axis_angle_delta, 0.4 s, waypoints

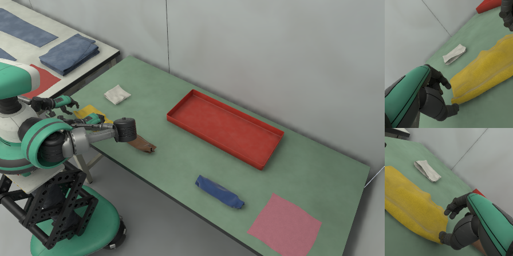R 369 -11 51, 33 -2 -94, 94 4 33, 35, tips 15 22 124, 23 72 125, 6 71 125, -10 40 66, -22 39 60. L 375 199 43, 33 -3 -94, -93 16 -33, 21, tips 15 -21 125, 15 -71 125, 6 -44 74, -10 -40 66, -21 -40 59. Base. Camera -218 -1026 1274, 55 36 -76, 58 -82 3

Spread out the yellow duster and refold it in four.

right position: 0.1 0.0 0.4; rotation: -0.19 0.37 0.91 0.5; thumb: 0.0 0.1 0.0; index: 0.0 0.0 0.0; middle: 0.0 0.0 0.0; ring: 0.0 0.0 0.0; little: 0.0 0.0 0.0
left position: 0.2 0.0 0.3; rotation: -0.09 0.87 -0.48 1.0; gripper: 2.0; thumb: 0.1 -0.1 -0.1; index: 0.0 0.0 0.0; middle: 0.0 0.0 0.0; little: 0.0 0.0 0.0
base: 0.0 0.0 0.0
